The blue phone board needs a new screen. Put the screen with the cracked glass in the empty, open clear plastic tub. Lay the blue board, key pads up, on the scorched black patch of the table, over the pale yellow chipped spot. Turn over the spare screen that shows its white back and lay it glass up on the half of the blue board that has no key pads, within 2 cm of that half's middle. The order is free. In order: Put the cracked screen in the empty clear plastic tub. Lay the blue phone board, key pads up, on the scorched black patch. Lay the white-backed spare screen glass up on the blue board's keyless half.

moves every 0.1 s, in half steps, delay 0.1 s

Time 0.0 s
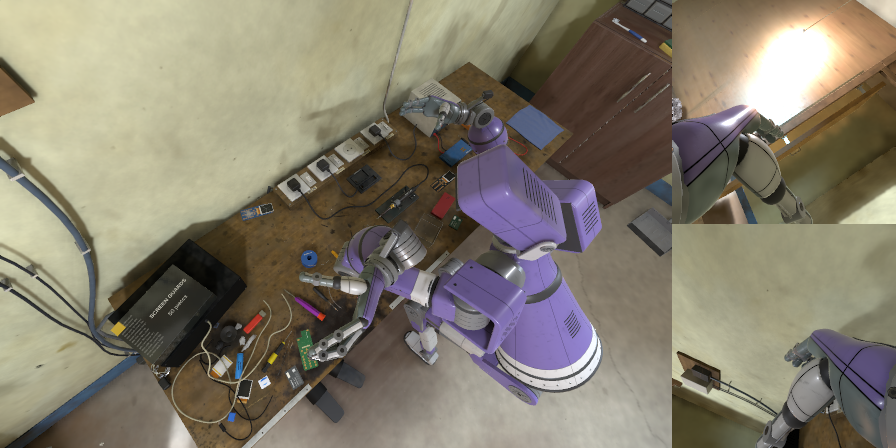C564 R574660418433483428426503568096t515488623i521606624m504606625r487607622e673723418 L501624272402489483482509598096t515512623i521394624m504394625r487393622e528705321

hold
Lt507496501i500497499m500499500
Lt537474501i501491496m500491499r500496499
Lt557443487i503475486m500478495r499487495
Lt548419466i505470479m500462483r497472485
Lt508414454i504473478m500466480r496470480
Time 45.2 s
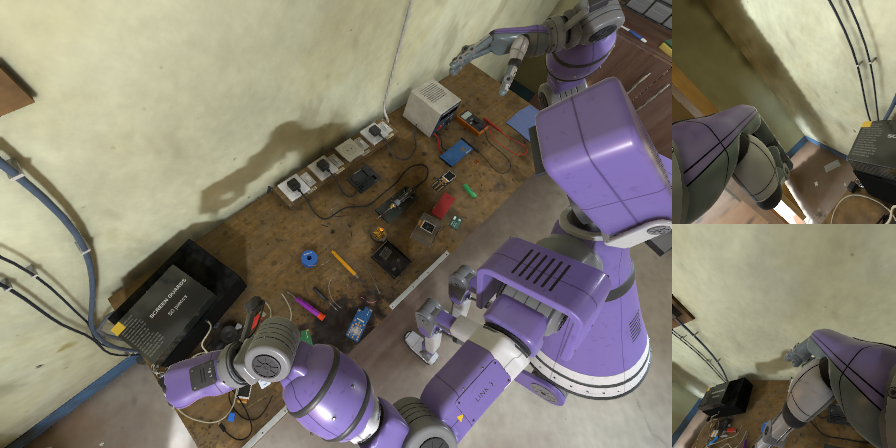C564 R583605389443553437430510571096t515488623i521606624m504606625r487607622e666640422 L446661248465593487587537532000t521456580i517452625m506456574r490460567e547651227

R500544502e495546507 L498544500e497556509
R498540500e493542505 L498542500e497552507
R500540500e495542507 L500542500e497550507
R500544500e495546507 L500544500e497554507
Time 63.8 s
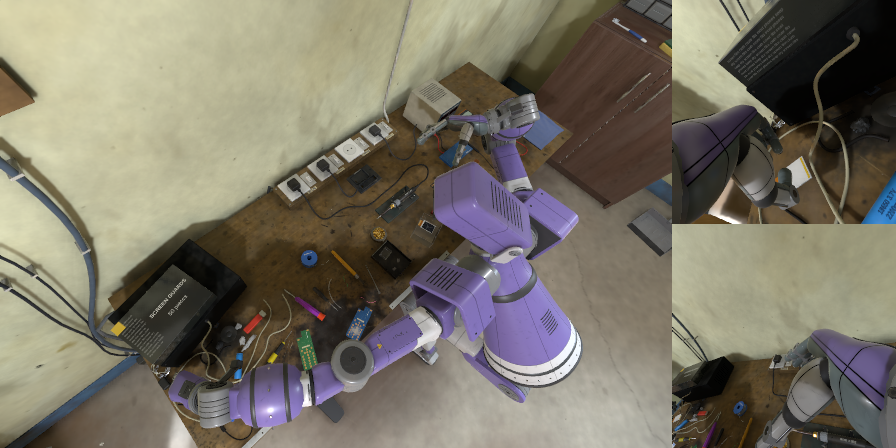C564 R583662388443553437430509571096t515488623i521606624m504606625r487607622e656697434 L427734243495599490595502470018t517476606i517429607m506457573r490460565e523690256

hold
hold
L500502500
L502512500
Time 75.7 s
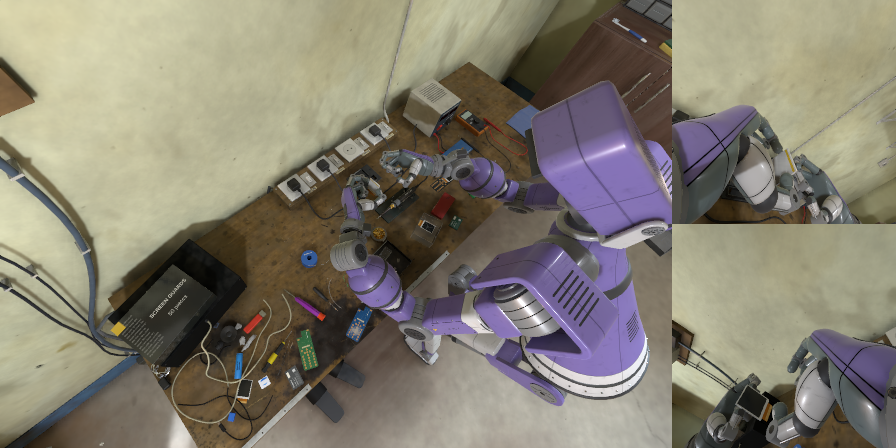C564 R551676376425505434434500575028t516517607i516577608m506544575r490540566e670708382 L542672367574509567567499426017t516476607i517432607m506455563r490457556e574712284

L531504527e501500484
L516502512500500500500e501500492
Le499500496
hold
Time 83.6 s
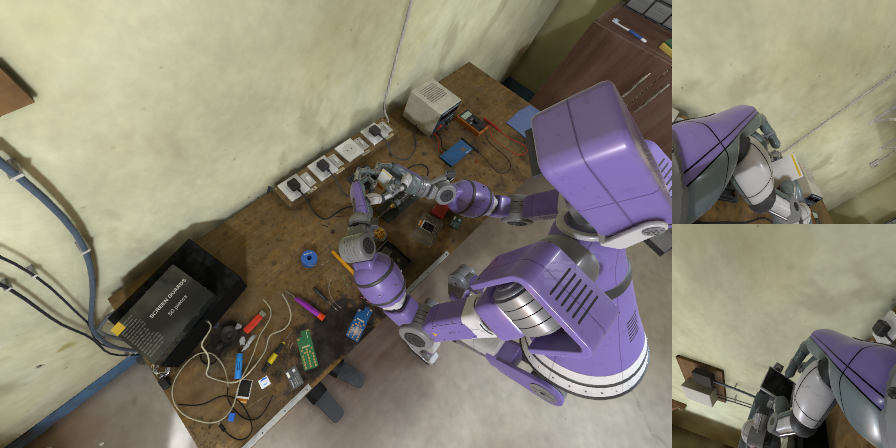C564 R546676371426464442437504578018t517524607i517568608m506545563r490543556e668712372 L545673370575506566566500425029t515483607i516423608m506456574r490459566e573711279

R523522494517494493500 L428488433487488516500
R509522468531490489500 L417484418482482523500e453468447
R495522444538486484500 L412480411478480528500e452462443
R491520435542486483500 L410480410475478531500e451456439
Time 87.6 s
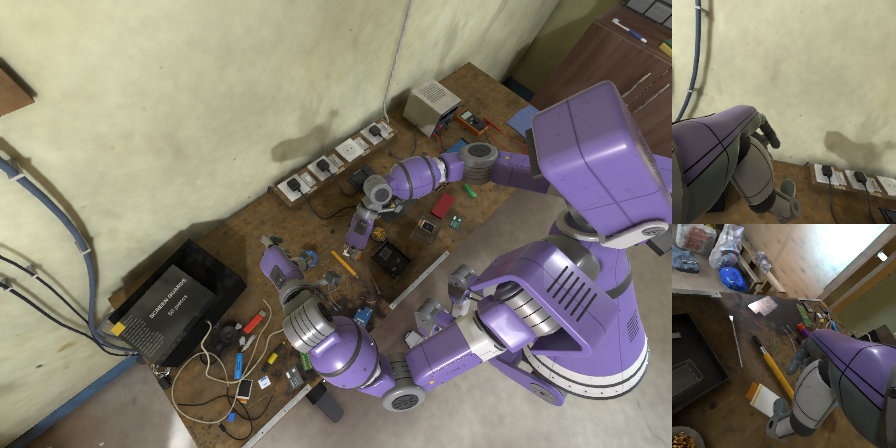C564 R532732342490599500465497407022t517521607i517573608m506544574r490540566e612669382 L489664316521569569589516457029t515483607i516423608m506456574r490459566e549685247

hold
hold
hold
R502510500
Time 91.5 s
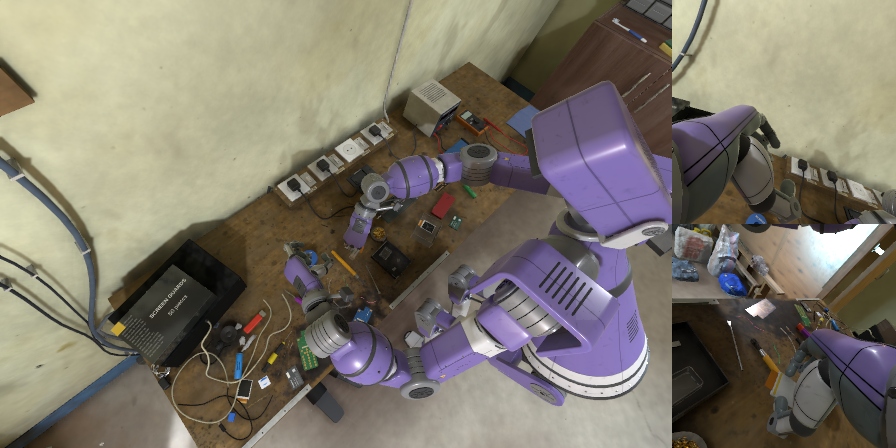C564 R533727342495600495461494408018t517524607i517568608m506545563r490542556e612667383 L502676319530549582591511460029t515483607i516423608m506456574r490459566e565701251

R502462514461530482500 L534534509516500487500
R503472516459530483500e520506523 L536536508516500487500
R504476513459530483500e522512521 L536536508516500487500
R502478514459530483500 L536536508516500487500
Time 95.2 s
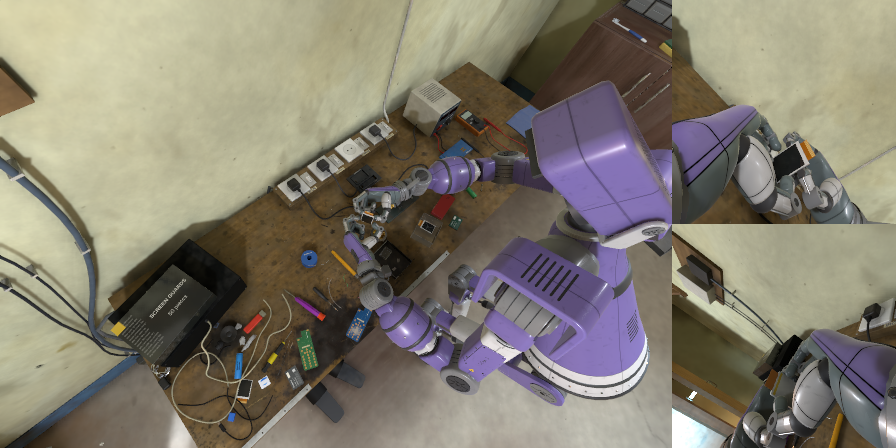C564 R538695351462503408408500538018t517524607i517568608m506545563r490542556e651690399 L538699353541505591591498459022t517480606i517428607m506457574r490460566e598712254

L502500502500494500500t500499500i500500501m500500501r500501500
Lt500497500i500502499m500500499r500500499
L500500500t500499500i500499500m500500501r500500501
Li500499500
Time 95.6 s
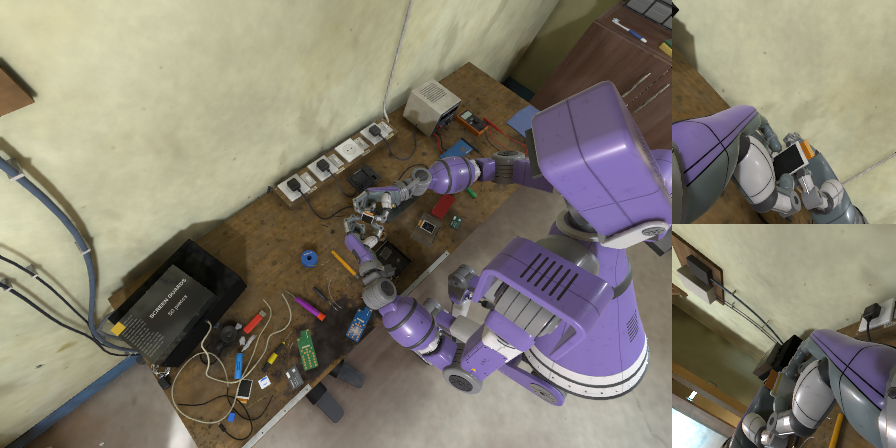C564 R538695351462503408408500538018t517524607i517568608m506545563r490542556e651690399 L538699353538505592593498462019t516477606i517430607m506457574r490460565e600712254

Li500500501
hold
Lt500498500i500503500
Lt501495501i501505500
L500500502t501496500i501505500
Lt500501500i500501500
Lt500498498i500503498m500500499r500500499
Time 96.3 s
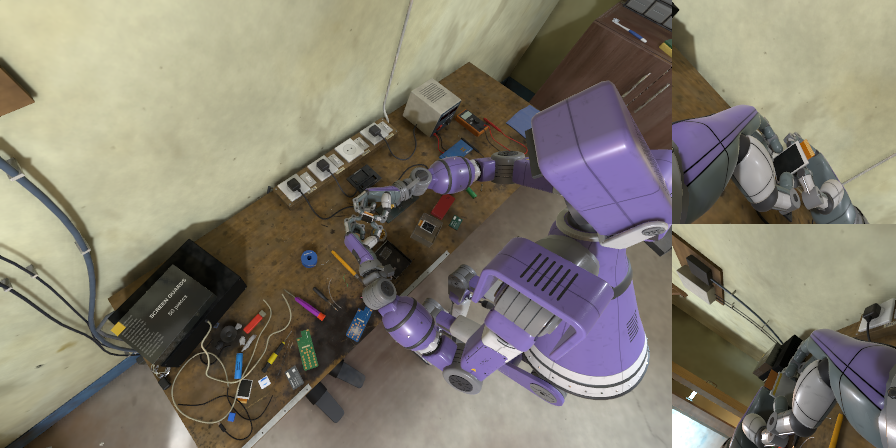C564 R538695351462503408408500538018t517524607i517568608m506545563r490542556e651690399 L538699353538505592593498462017t517476607i517432609m506457575r490460566e600712254

Lt500495498i500505497m500500497r500500497
hold
Li501505498m500500497r500500497
Lm500500497r500500497
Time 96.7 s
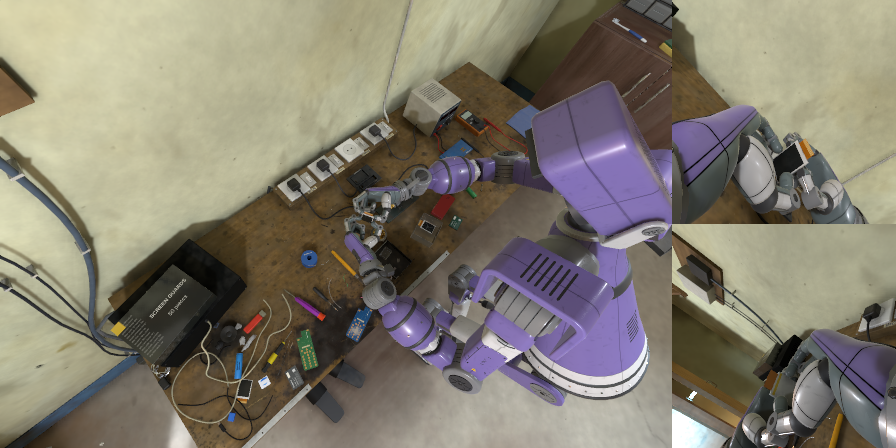C564 R538695351462503408408500538018t518524607i517568608m506545563r490542556e651690399 L538699353538505592593498462017t517476607i517432608m506457572r490460564e600712254

Lm500500497
Lm500500497r500500497
hold
Lm500500497r500499497
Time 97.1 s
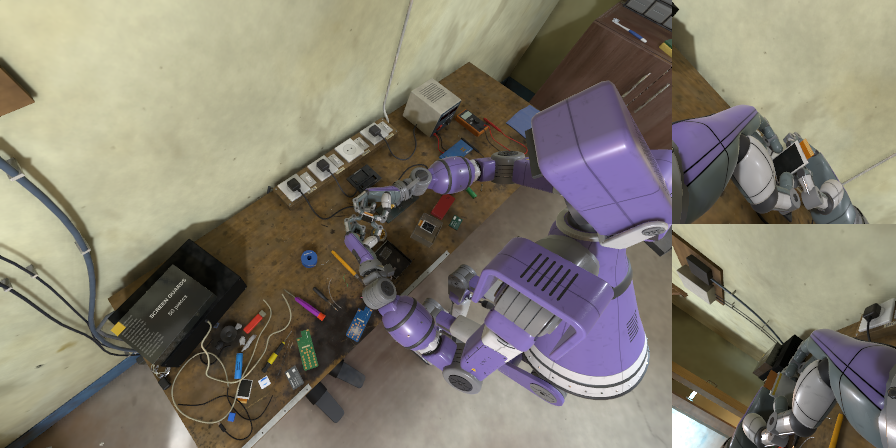C564 R538695351462503408407500538018t517524607i517568608m506545563r490542556e651690399 L538699353538505592593498462017t517476607i517432608m506456568r490460560e600712254

Rt499503499i500496499r500501500
Rt500501500i500499500r500501500 Lm500500497r500499498
Rt500499500i500501500r500499500
Rt500498500r500499500
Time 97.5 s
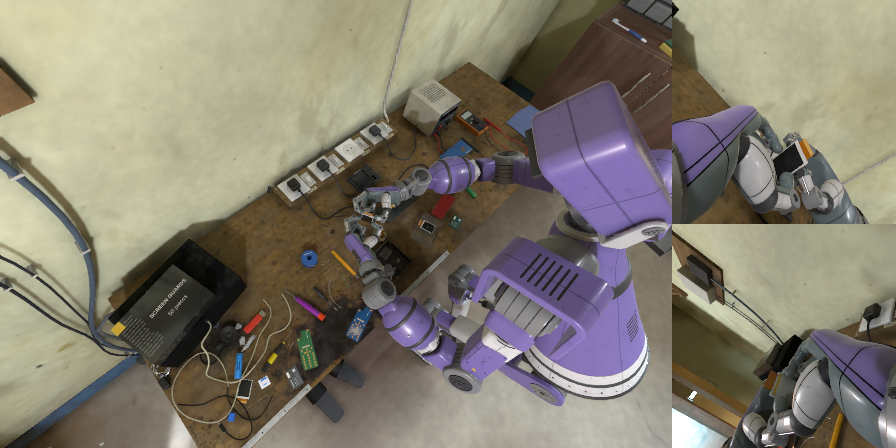C564 R538695351462503408407500538018t517524607i517569608m506545563r490543556e651690399 L538699353538505592593498462017t517476607i517432608m506456565r490459557e600712254

Rt500497500i500502500 Lm500499499r500499499
Rt499495500i499506500m500499504r500499503
Rm500498507r500499505
Rm500498507r500498506
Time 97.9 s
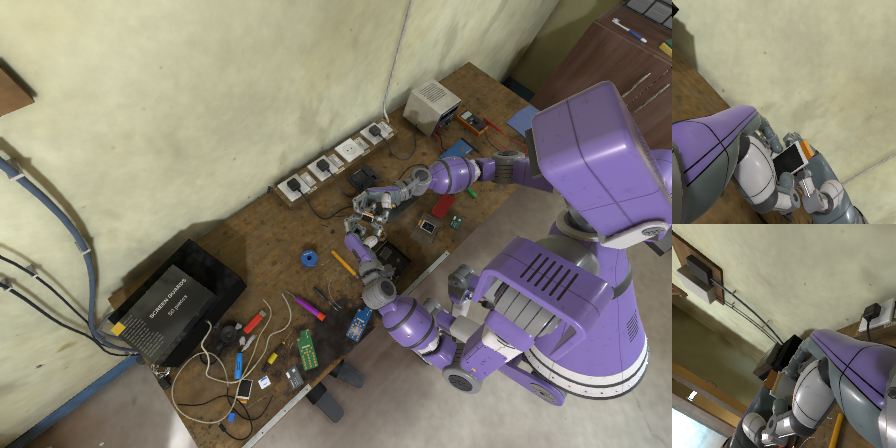C564 R538695351462503408407500538022t517521607i517572608m506545564r490542557e651690399 L538699353538505592593498462017t517476607i517432608m506456563r490458556e600712254

Rm500500506r500499506
Rm500501504r500500505
Rm500501503
hold
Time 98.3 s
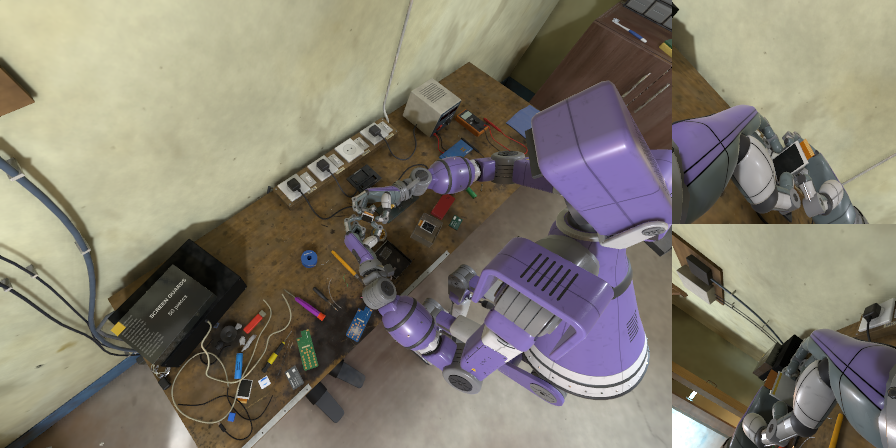C564 R538695351462503408408500538026t516518607i516575608m506543572r490540565e651690399 L538699353538505592593498462017t517476607i517432608m506455563r490458556e600712254

hold
R506500513
R513498530 L500500498
R519498541 L496500487
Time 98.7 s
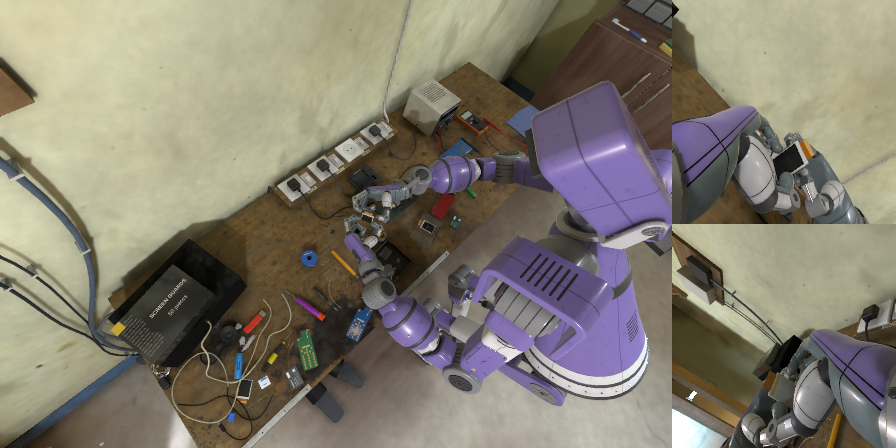C564 R538695353462503408408500538026t516518607i516575608m506544574r490541566e652690399 L538699353538505592593498462017t517476607i517432608m506455563r490458556e600712254

R524498547 L489500471498500500500
R531496552 L485504456494502503500
R538494557 L485508448489502508500
R545492551 L491514445482502511500
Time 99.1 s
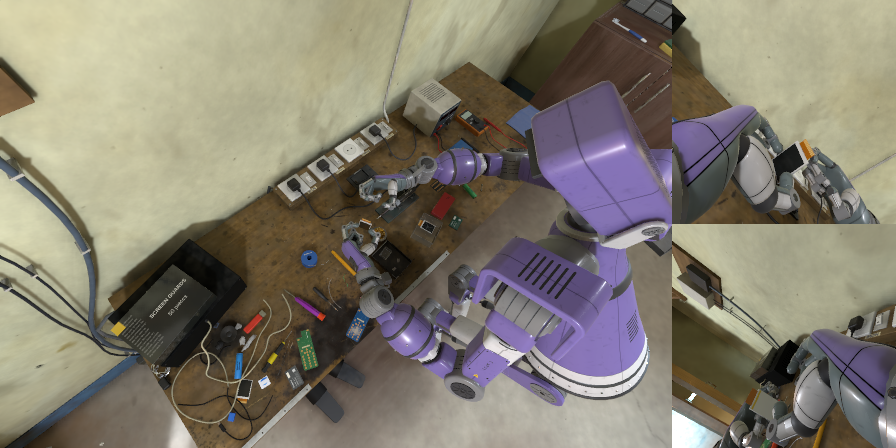C564 R544694363462503408408500538026t516518607i516575608m506544574r490541566e658690402 L536700346538508592592499462017t517476607i517432608m506455563r490458556e600711250

R549492551 L495518444474504512500
R551490550 L496522442470506515500
R551492550 L498524438468504517500
R548492547e545498503 L498526438468504517500
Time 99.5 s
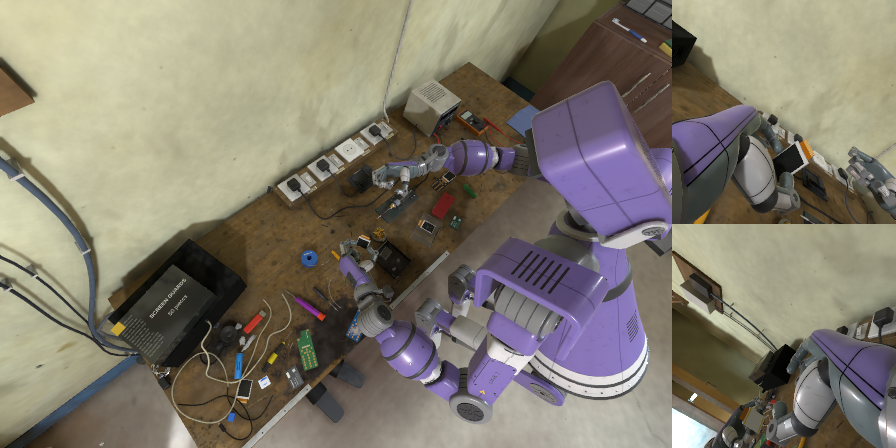C564 R554692375462504408408500538026t516518607i516575608m506544574r490541566e668688405 L535705333539530587591500459017t517476607i517432608m506455563r490458556e598705239

R548492545e540500499 L498526440466506518500
R541492540 L498526440466506518500
R536494535 L498526440466504518500
R529494530 L500528441466504518500
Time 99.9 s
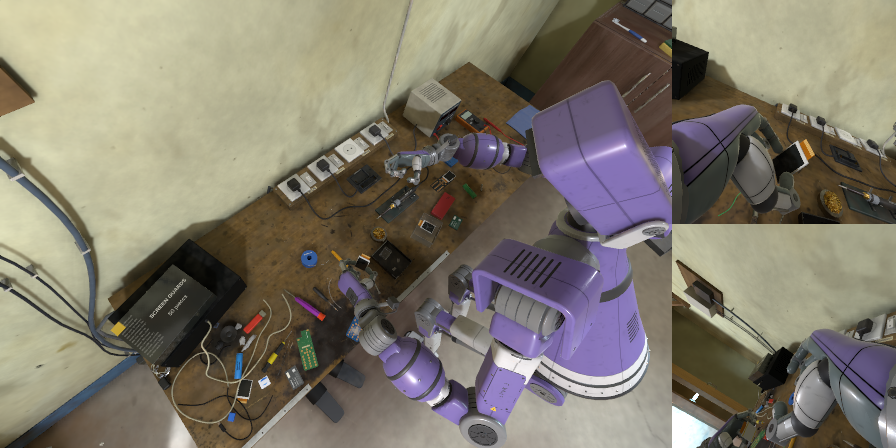C564 R564691384462504408408500538026t516518607i516575608m506544574r490541566e677687406 L535711319536555575590502456017t517476607i517432608m506455563r490458556e598697229

R522496523 L503530447468504515500
R512498512 L504532449468502515500
R505500505 L506534450466502518500
L509536454466502518500
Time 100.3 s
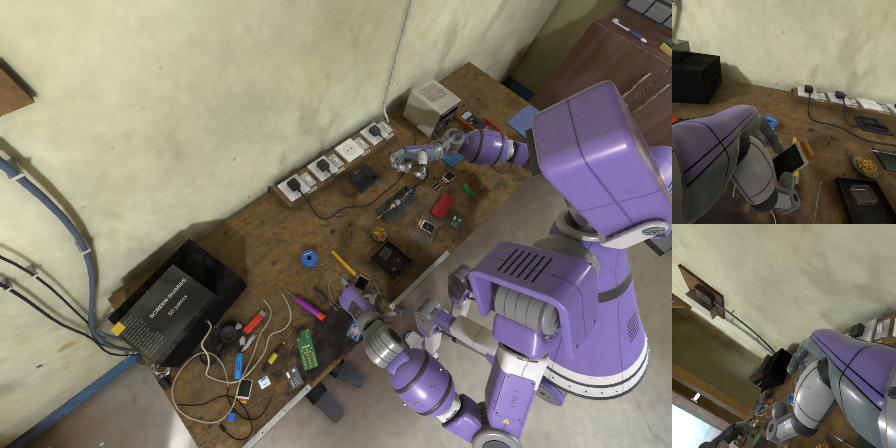C564 R568690388462503408408500538026t516518607i516575608m506544574r490541566e681686406 L535719307529576559589502454017t517476607i517432608m506455563r490458556e600690222

L511536458468502517500e527488489
L512536460470500517500
L512534465472500515500
L513532471474500512500
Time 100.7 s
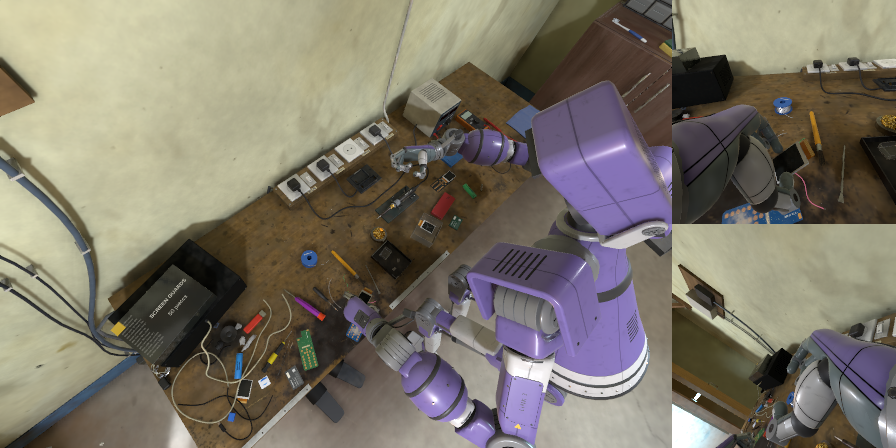C564 R568690388462503408408500538026t516518607i516575608m506544574r490541566e681686406 L537727297519590539588502453017t517476607i517432608m506455563r490458556e606687219

L510528476478500512500
L509524480482500511500
L508518485485500509500
hold
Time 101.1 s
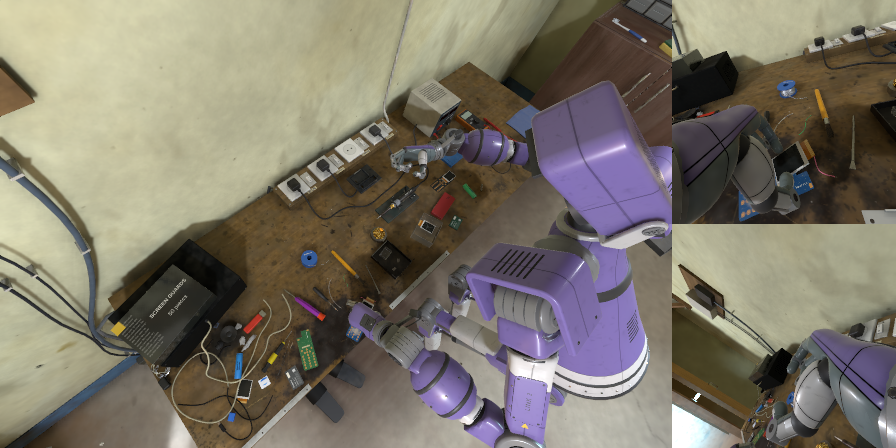C564 R568690388462503408408500538026t516518607i516575608m506544574r490541566e681686406 L539733292511596525588502453017t517476607i517432608m506455563r490458556e611687219

L502504498
hold
L500500500
L500500500498500500500
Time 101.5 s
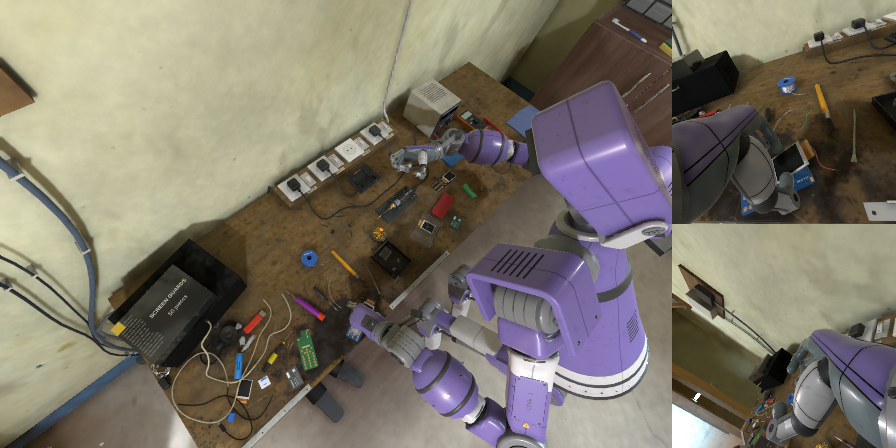C564 R568690388462503408408500538026t516518607i516575608m506544574r490541566e681686406 L539734291510597523588502453017t517476607i517432608m506455563r490458556e613687220

L500506500492500503500
L500512502487500506500
L500516502483500509500
L500518500482500511500
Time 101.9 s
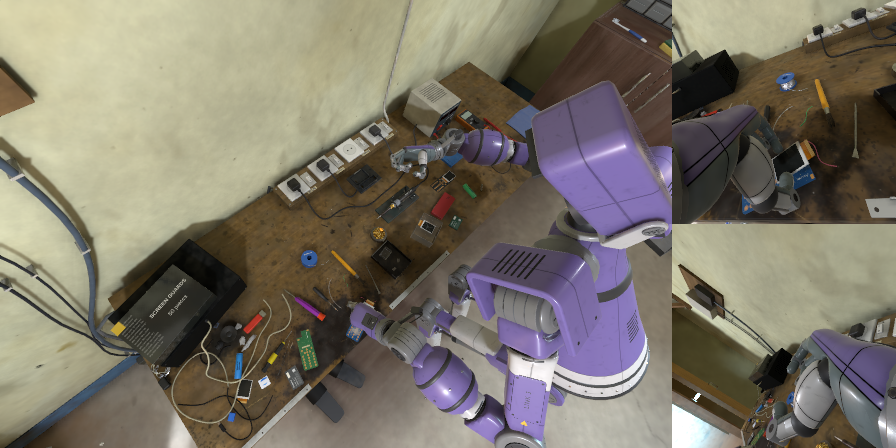C564 R568690388462503408408500538026t516518607i516575608m506544574r490541566e681686406 L539735291507598516588501453017t517476607i517432608m506455563r490458556e613688221

L500516500482498511500
L500514500485498509500
L500516500490500504500
L500518500
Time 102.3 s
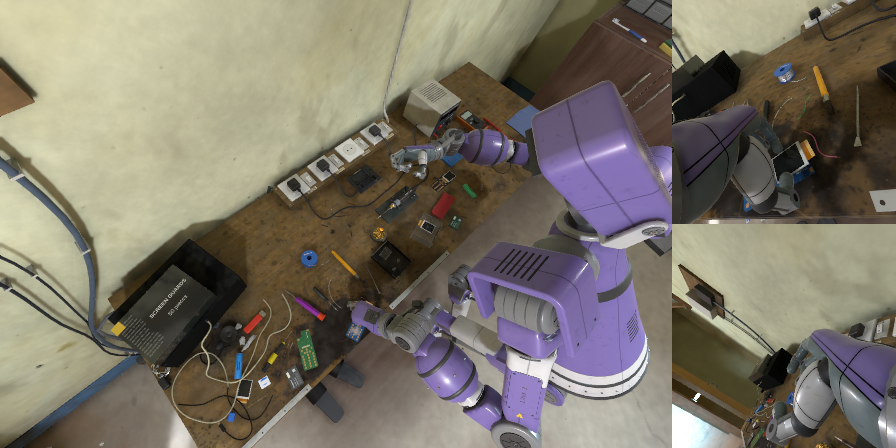C564 R568690388462503408408500538026t516518607i516575608m506544574r490541566e681686406 L539739290500600504588502453017t517476607i517432608m506455563r490458556e614692225

L500514500
L500508500
L500504500
hold
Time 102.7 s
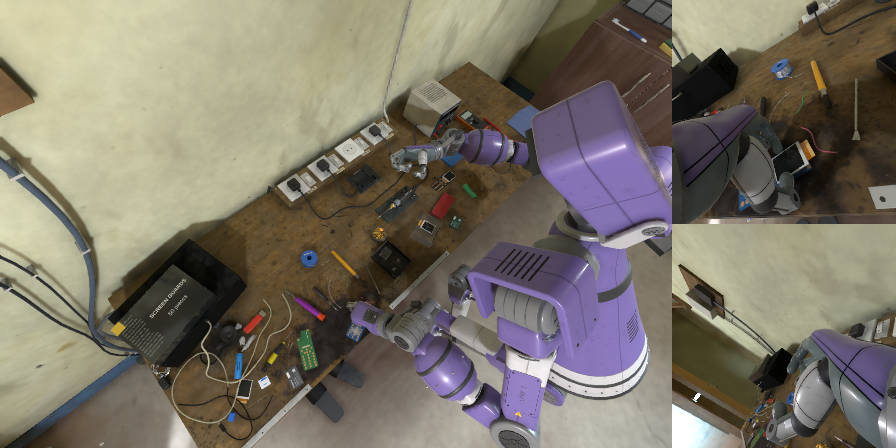C564 R568690388462503408408500538026t516518607i516575608m506544574r490541566e681686406 L539741290500600503588501453017t517476607i517432608m506455563r490458556e615693226

hold
hold
Lt500498499i500503499
Lt501500500i500501500
Lt500501500i500499500
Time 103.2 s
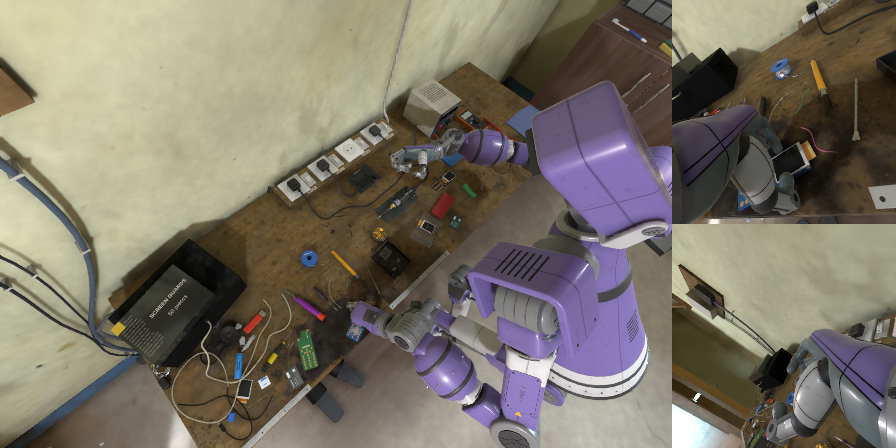C564 R568690388462503408408500538026t516518607i516575608m506544574r490541566e681686406 L539742290500600503588501453017t517476607i517432608m506455563r490458556e615693226

Lt499502500i500498500
Lt499503500i500497500
Lt499504500i499494500m500501505r500501504
Lm500500506r500501505
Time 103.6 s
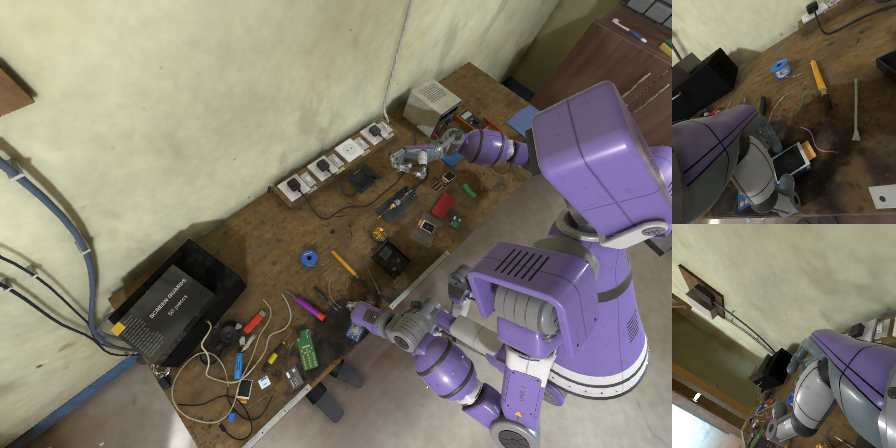C564 R568690388462503408408500538026t516518607i516575608m506544574r490541566e681686406 L539742290500600503588501453021t516479607i517429608m506456563r490458556e615693226

Lm500500506r500500506
Lm500500506r500501506
Li500500499
Lm500500503r500501503
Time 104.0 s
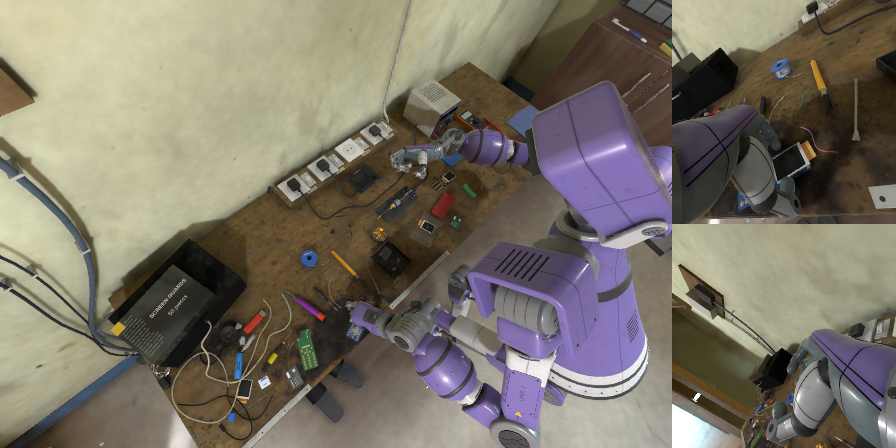C564 R568690388462503408408500538026t516518607i516575608m506544574r490541566e681686406 L539742290500600503588501453025t516481607i516425608m506456572r490459564e615693226

hold
hold
L500492500t499506503i499494504
L500480500502500500500t499511510i499492510
L498460498513500494500
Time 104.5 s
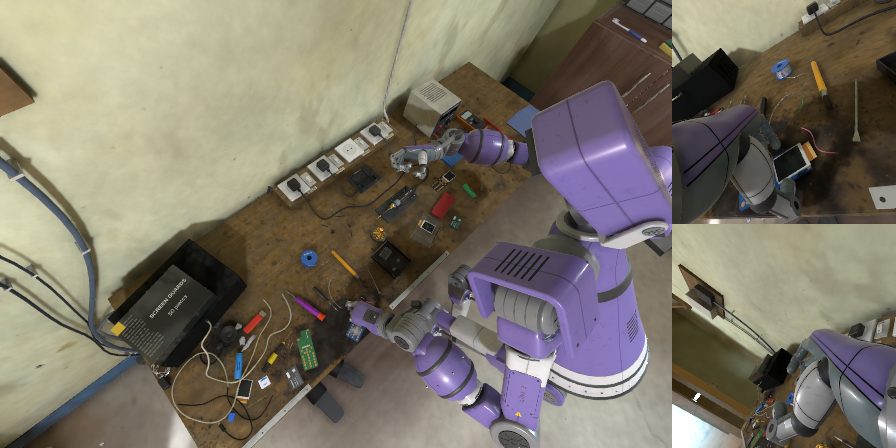C564 R568690388462503408408500538026t516518607i516575608m506544574r490541566e681686406 L539740290500600503588501453031t515484609i516421610m506456574r490460566e615693226

L489444496524500488500t500505506i500495506
L460434490530500483500t499501502
L428428484531500481500t500500501
L407432479532500483500
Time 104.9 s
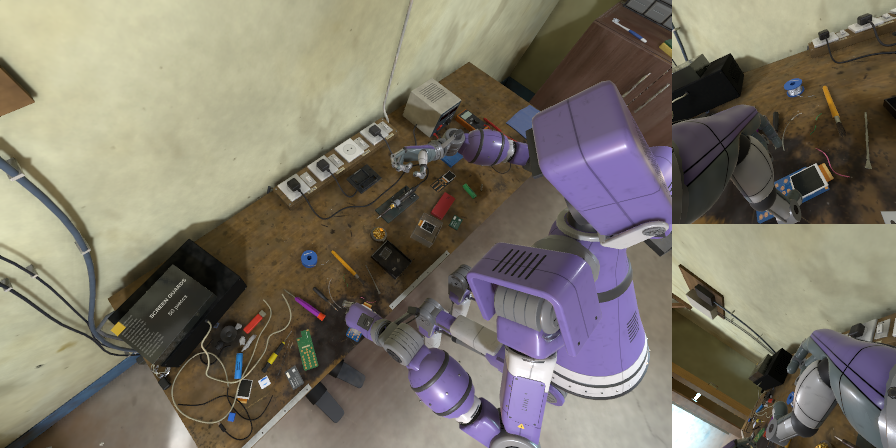C564 R568690388462503408408500538026t516518607i516575608m506544574r490541566e681686406 L534728290510597521588501453041t515492617i515414619m506456574r490460566e608687219

L397434479530500485500e413478490
L404440482526500488500
L414448484522500488500
L435464488517500491500
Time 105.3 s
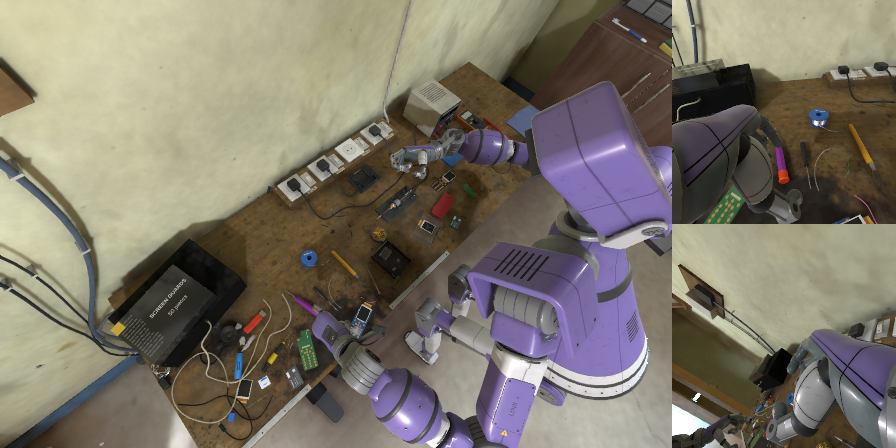C564 R568690388462503408408500538026t516518607i516575608m506544574r490541566e681686406 L514714286520590540588501453041t515492618i515414619m506456574r490460566e590682216

L452472490513500494500
L473484494508500497500
hold
L500500500
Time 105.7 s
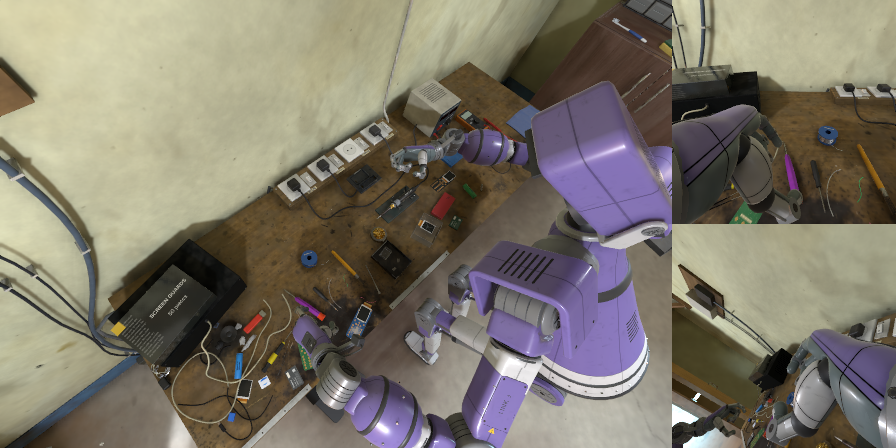C564 R568690388462503408408500538026t516518607i516575608m506544574r490541566e681686406 L505709284524585547588501453041t515492618i515414619m506456574r490460566e581680218

hold
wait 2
L500502500
hold
L500502500
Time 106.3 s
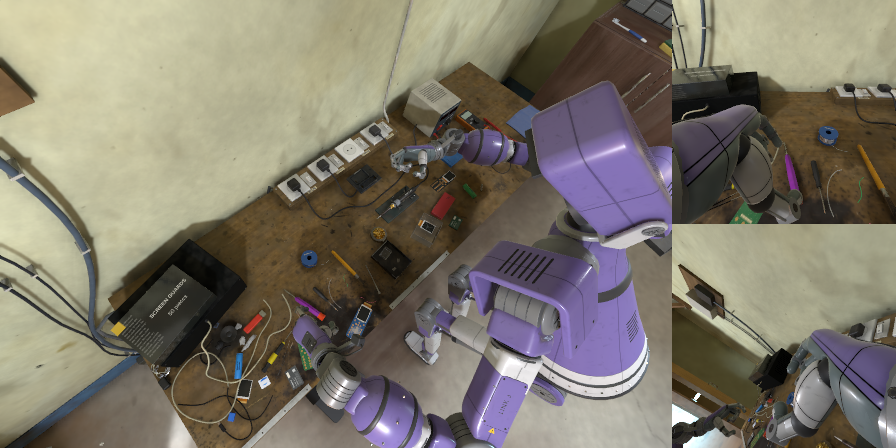C564 R568690388462503408408500538026t516518607i516575608m506544574r490541566e681686406 L505709284524585547588501453041t515492618i515414619m506456574r490460566e581680218

hold
hold
hold
hold
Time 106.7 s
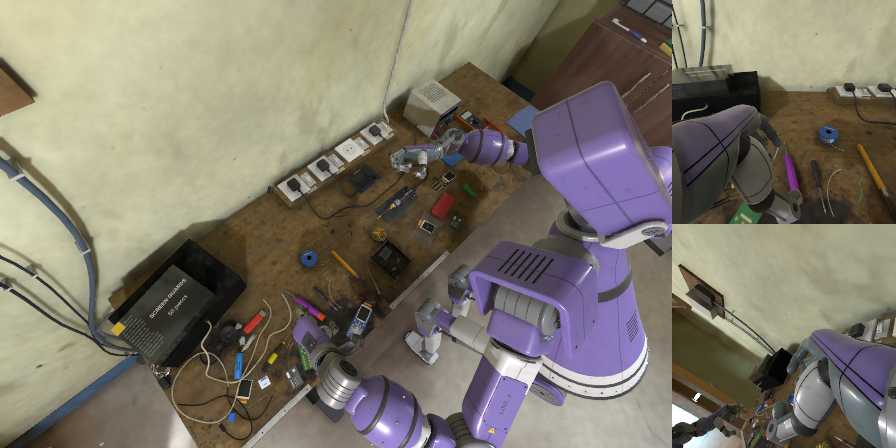C564 R568690388462503408408500538026t516518607i516575608m506544574r490541566e681686406 L505710284523585547588501453041t515492618i515414619m506456574r490460566e581680218

hold
hold
hold
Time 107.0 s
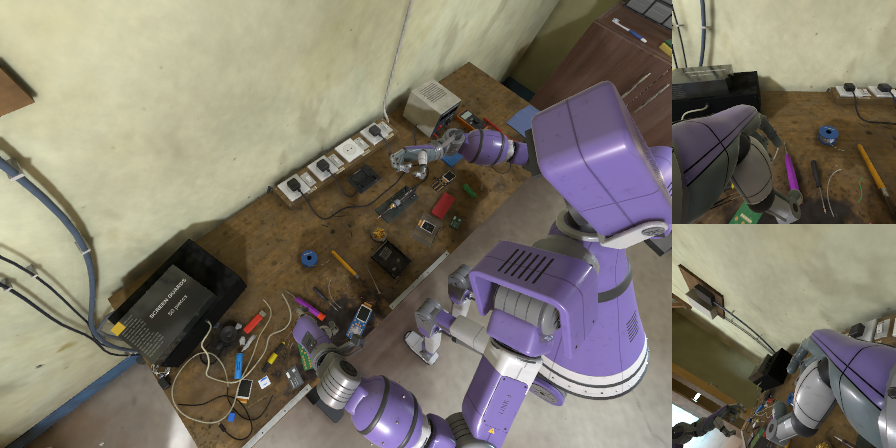C564 R568690388462503408408500538026t516518607i516575608m506544574r490541566e681686406 L505710284523585547588501453041t515492618i515414619m506456574r490460566e581680218

hold
hold
hold
hold
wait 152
done
